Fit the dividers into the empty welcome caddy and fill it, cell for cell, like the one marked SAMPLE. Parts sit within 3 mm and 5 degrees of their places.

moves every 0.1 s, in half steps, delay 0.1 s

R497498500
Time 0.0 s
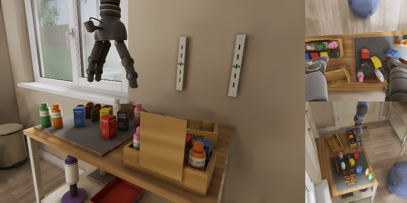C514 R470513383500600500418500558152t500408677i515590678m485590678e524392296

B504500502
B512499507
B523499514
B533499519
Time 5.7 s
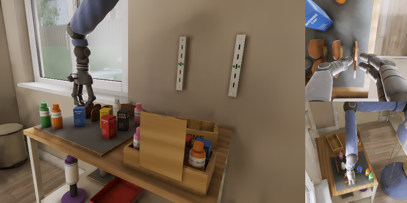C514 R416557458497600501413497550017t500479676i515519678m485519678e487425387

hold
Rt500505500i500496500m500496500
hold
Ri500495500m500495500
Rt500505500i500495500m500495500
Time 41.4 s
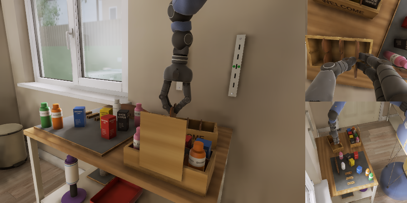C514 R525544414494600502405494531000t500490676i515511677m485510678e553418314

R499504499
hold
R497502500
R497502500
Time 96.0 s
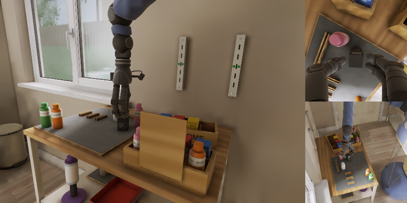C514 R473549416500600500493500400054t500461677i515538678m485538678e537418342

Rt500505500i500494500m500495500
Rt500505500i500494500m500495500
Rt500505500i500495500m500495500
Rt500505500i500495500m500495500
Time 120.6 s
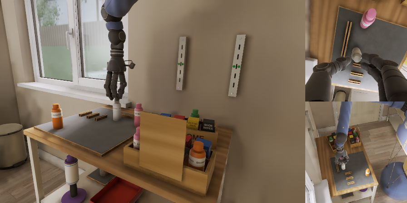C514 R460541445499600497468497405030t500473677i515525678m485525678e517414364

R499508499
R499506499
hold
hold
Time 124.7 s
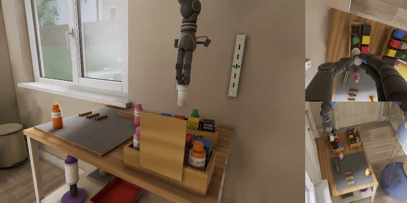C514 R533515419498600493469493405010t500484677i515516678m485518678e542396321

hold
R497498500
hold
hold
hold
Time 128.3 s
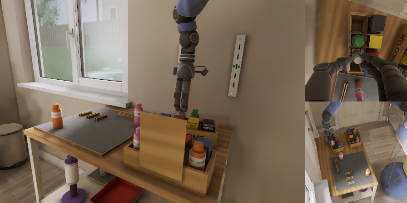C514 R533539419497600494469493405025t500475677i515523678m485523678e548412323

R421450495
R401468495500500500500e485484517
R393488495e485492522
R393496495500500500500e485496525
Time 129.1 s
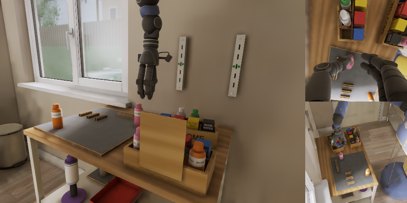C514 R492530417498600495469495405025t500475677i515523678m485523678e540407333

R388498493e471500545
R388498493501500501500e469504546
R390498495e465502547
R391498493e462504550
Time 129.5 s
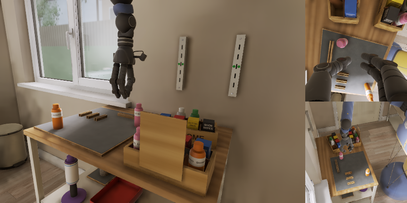C514 R468530416499600496469496405025t500475677i515523678m485523678e532406344

R391496493500500500500
R390498495
R388498493
R388498493501500501500e446504554
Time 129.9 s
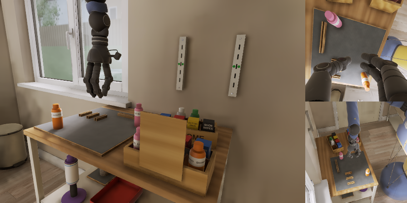C514 R444530415499600496468496405025t500475677i515523678m485523678e521407357

R390498495e441502554
R391498493
R396500492500500500500
R403504494
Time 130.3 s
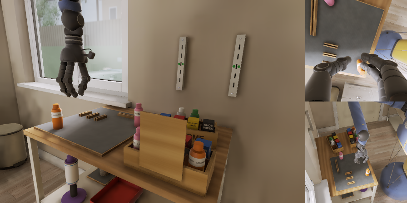C514 R424530414499600497468496405025t500475677i515523678m485523678e511407366

R422514497
R451522497
R477522497e484516515
R490518498
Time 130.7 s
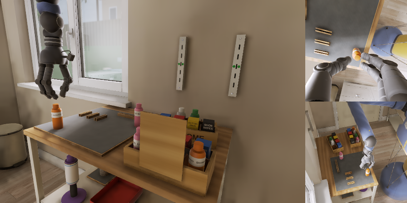C514 R407534414500600496468496405025t500475677i515523678m485523678e499410376

R494510500
R496506498
R497504500
hold
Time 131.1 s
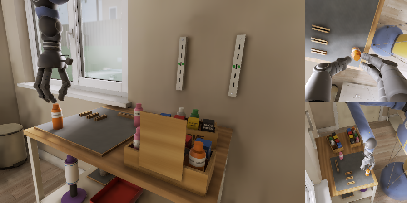C514 R406537414499600497468496405025t500475677i515523678m485523678e498412377

R499500499
hold
hold
hold
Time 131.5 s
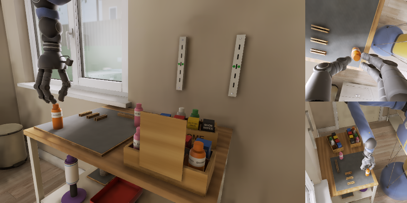C514 R406537414499600497468496405025t500475677i515523678m485523678e498412377

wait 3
R497500500
hold
hold
R499498499
R499500499t500497500i500503500m500503500
R499510499501500499500
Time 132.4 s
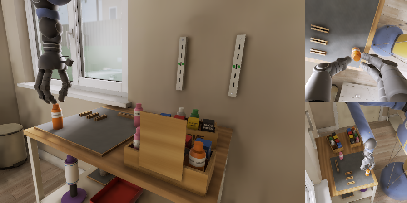C514 R406538414499600497468496405026t500475677i515524678m485524678e498412377

R497522500
R497524500
R497516500
R497508500
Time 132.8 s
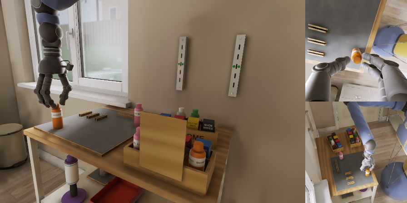C514 R406543414500600497468497405031t500472677i515526678m485526678e498416378

R496506498
hold
hold
hold
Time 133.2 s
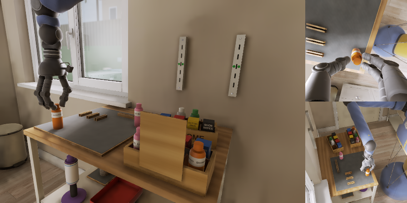C514 R406544414500600497468497405031t500472677i515526678m485526678e498416379

Rt500506500i500495500m500495500
hold
Rt500506500i500495500m500495500
Rt500506500i500495500m500495500
Rt500506500i500495500m500495500
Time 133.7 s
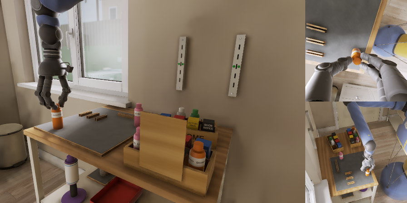C514 R406544414500600497468497405019t500479677i515521678m485521678e498416379

Rt500506500i500495500m500495500
Rt500501500i500495500m500498500
Rt500504498i500498499m500497499
Rt500507497i500496498m500494498
Rt500509497i500496498
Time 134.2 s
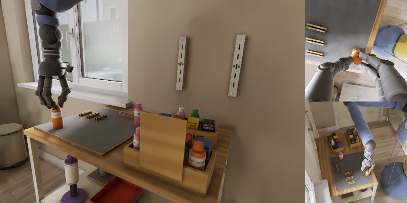C514 R406543414500600497468497405013t500482677i515517678m485518679e498416379

R499486499t500508497m500494497
R499466499
R497440500t500508497i500494498m500493497
R497416500m500493498e505444479
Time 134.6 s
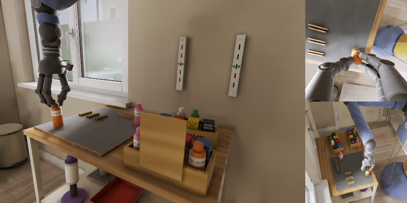C514 R406540414499600497468497405011t500484677i515517678m485518678e498414378

R503404500t500509497i500493498m500492498e506436472
R511402500t500510496m500491497e512438466
R531416504i500492497e518426455
R565438507e528424443
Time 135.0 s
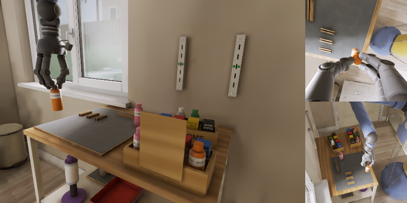C514 R407521414499600498468498405011t500484677i515517678m485517678e500401372

R588462508e548454440
R597480509499500501500e558486445
R599492511e559500449
R597498509497500500500e555506453
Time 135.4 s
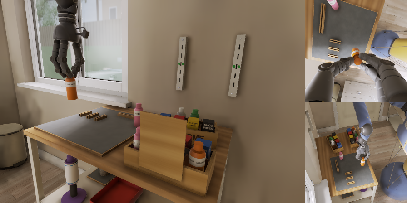C514 R428512415499600497469497405010t500484677i515517678m485517678e512390356

R596498508e551506454
R596498508e548506454
R596496508e546508456
R599498508499500499500e542506457
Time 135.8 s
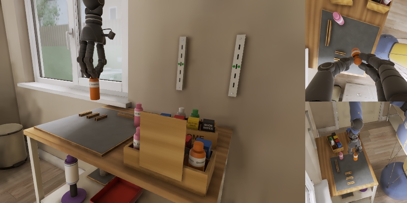C514 R450512417498600496469495405010t500484677i515517678m485517678e523391345

R600498509e538504458
R600498509e535508461
R600496509499500499500e531506462
R599496508e526504467
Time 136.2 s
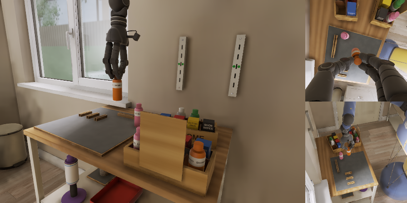C514 R473512419498600495469494405010t500484677i515517678m485517678e531392336

R599496508e525504468
R597496509
R600496509
R600496509
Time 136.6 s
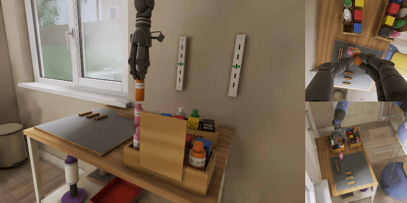C514 R492512421497600494469493405010t500484677i515517678m485517678e535392330

R593498508499500499500
R580500506e507506493
R562504504e504504496
R540508504
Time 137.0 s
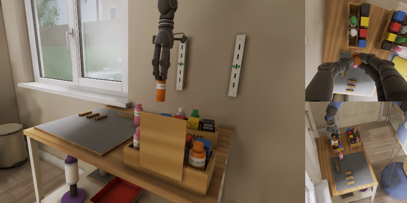C514 R515512423497600493469492405010t500484677i515517678m485517678e538394326

R521510502
R508508500
R503506500
R500504500
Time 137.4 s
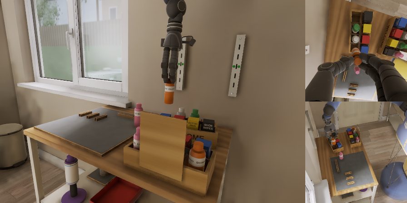C514 R520515423497600493469493405010t500484677i515517678m485517678e539395326

hold
R497498497
R496498498
hold
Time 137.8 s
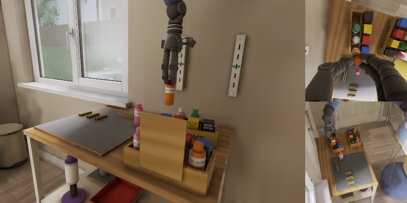C514 R520516423498600493469493405010t500484677i515517678m485517678e539396326

hold
hold
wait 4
R499512499
R499530499
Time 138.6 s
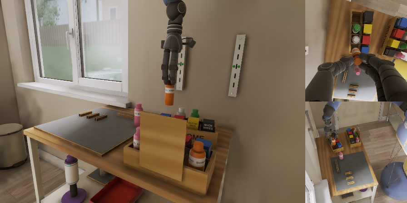C514 R520516423498600493469493405010t500484677i515517678m485517678e539396327

R497548500
R497560500
R497568500
R497566497e507540516
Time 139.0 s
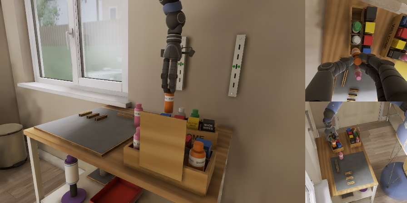C514 R520527423498600493469493405010t500484677i515517678m485517678e541402329

R497554497e505532511
R496542498e504528510
R497528500
R497520500
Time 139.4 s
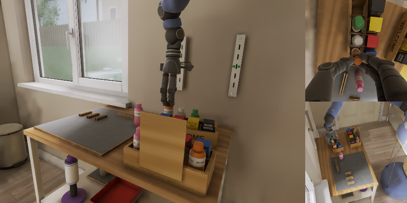C514 R520541423498600493469493405010t500484677i515517678m485517678e542409332

R497512500
R499506499
R499500499
R499500499
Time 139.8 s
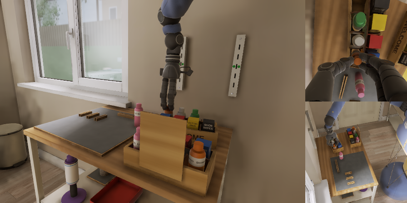C514 R520544423498600493469493405010t500484677i515517678m485517678e542411332

R497498500
hold
hold
hold
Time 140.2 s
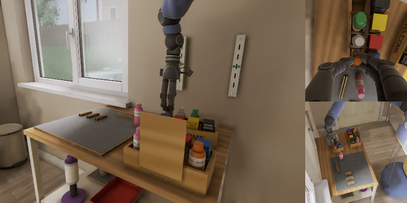C514 R520544423498600493469493405010t500484677i515517678m485517678e542411332

Rt500505499i500496499m500496499
Rt500499500i500499500m500499500
Rt500499500i500502500m500502500
Rt500498500i500503500m500503500
Rt500497500i500504500m500504500
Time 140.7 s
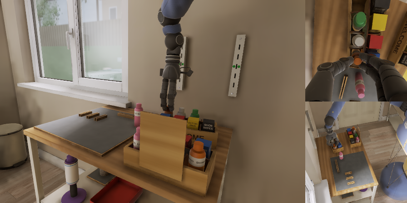C514 R520544423498600493469493405014t500482677i515519678m485519678e542411332

Rt500493500i500506500m500506500
hold
Ri500502500m500501500
hold
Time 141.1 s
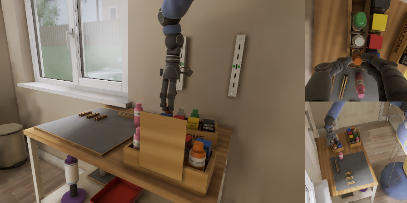C514 R520544423498600493469493405026t500475677i515524678m485524678e542411332

Ri500499500
R497484500
R496462498
R480442500
R450436506503500500500
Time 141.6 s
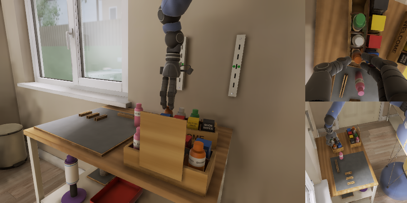C514 R520539423498600493469493405026t500475677i515523678m485523678e542408331

R421450510
R404472512501500499500e475484529
R396494513501500499500e472496540
R401504512501500499500e475506540
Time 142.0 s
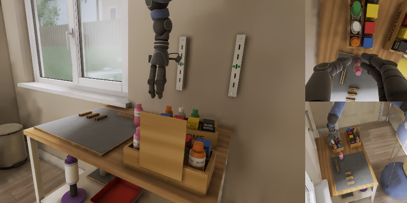C514 R503530426499600496469495405025t500475677i515523678m485523678e537403336

R423512510503500500500e482512534
R453520503
R476522501
R489518500
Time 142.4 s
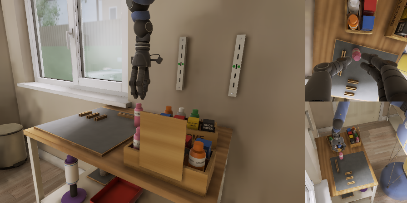C514 R489534428499600497469497405025t500475677i515523678m485523678e534406341

R494510500
R496506498
R497502500
R497500500
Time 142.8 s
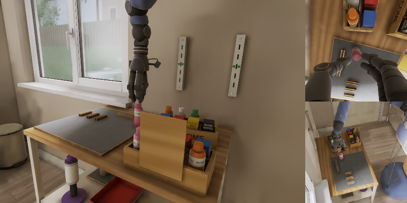C514 R488537428499600497469497405025t500475677i515523678m485523678e534407342

hold
hold
hold
R499510499t500497500i500503500m500503500
R499524499
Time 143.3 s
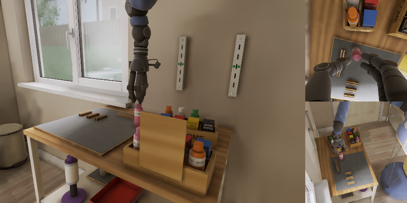C514 R488538428499600497469497405026t500475677i515523678m485523678e534408342

R499524499501500499500
R499516499
R497508500
R497504500
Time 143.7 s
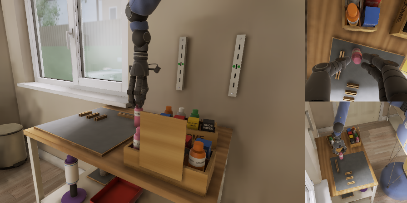C514 R488543428499600497469497405031t500472677i515526678m485526678e535411343

hold
hold
hold
R497498497t500506500i500495500m500494500
hold
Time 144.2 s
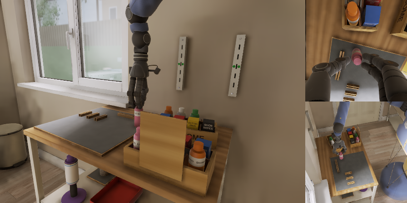C514 R488543428499600498469497405031t500472677i515526678m485526678e535411343

R497498500t500506500i500495500m500494500
Rt500506500i500495500m500494500
Rt500506500i500495500m500494500
Rt500506500i500495500m500494500
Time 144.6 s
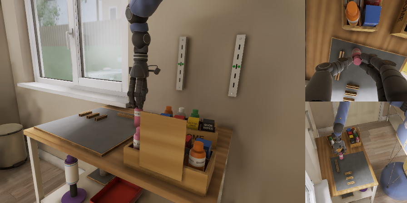C514 R488543428499600498469497405016t500481677i515519678m485518679e535411343

Rt500501499i500495500m500499499
Rt500504498i500499499m500496498
Rt500507497i500497498m500494497
Rt500511497i500495498m500493498
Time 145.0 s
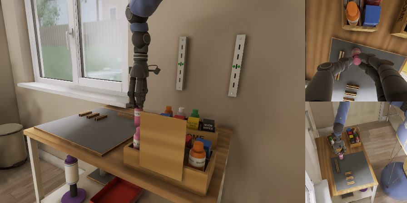C514 R488543428499600497469497405013t500481677i515517678m485517678e535411343

R497484500t500510497
R499462499
R499436499i500494498m500492497e493464490
R496414498
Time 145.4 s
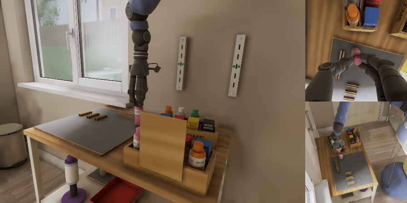C514 R488538428499600498469497405011t500484677i515517678m485517679e534406341

R501400499499500499500i500493497m500491497
R514398497497500500500t500510496i500492497
R538414491m500490496
R567442483m500490497e514472459
